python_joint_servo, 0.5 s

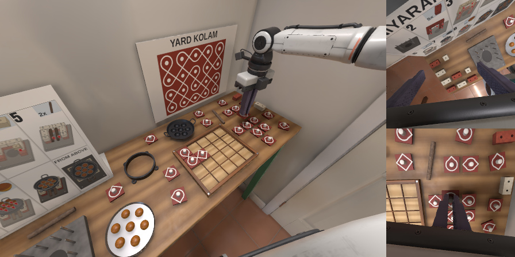R joints 109 46 -117 73 106 -81 11, 553 -359 72, 1 -1 -100, 20 -98 1, 10. L joints 31 117 -8 117 123 -100 21, 275 430 238, 0 0 -100, 0 -100 0, 128. Torso joints 329. Base. Head -16 45. Camera 148 -22 450, 68 -19 -71, -27 -96 0
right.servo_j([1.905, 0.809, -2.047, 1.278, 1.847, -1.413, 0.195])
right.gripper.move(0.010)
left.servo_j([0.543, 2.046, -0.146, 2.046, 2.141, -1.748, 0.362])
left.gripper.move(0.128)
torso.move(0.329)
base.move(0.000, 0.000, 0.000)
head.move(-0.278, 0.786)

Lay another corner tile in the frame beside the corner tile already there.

right.servo_j([1.984, 0.821, -2.046, 1.724, 1.825, -1.368, 0.612])
right.gripper.move(0.000)
left.servo_j([0.543, 2.046, -0.145, 2.046, 2.141, -1.748, 0.362])
